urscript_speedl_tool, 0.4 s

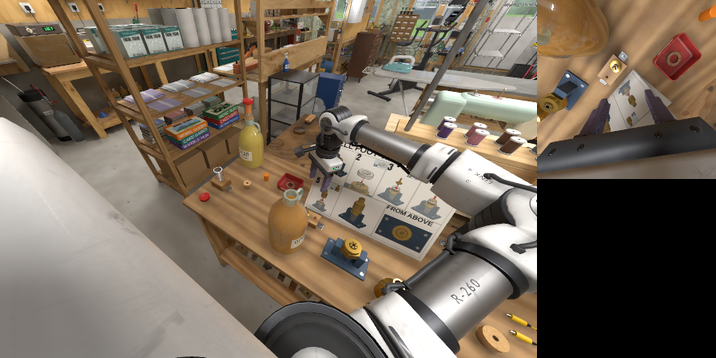R 173 441 440, 0 100 0, -35 0 94, 62. Base. Camera 611, 0 70 72, 100 0 0

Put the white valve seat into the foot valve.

speedl(in_tool([-0.112, -0.214, -0.008, 0.00, 0.00, 0.00]), a=5)
rq_move(111)
set_base([0.000, 0.000, 0.000])
